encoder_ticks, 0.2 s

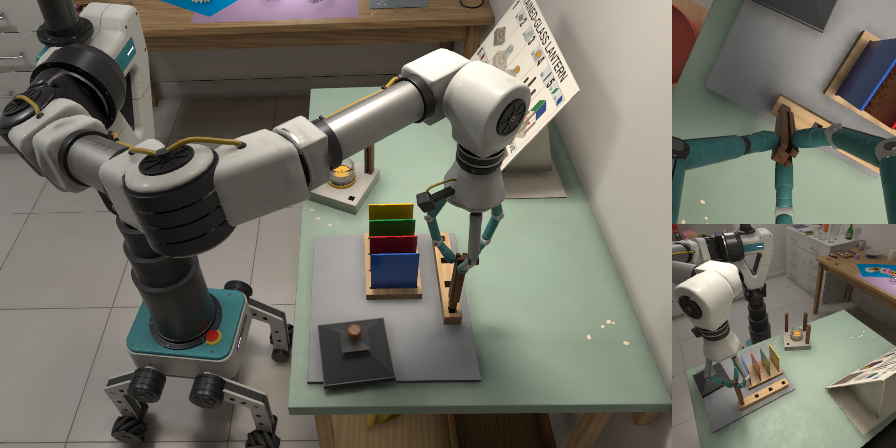R joints 113 39 -103 85 104 -90 -52, 671 -248 1012, 0 0 -100, -11 99 0, 15, tips 0 -12 198, 12 7 198, -13 8 199. Torso joints 310. Base. Camera 580 -836 1705, -12 68 -72, 99 12 -4
3333,2496,875,3016,3235,1021,1454,15,0,-12,198,12,7,198,-13,8,199,310,0,0,2048

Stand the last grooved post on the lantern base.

3341,2494,878,3011,3240,1011,1451,0,0,-10,197,8,6,196,-8,6,198,310,0,0,2048
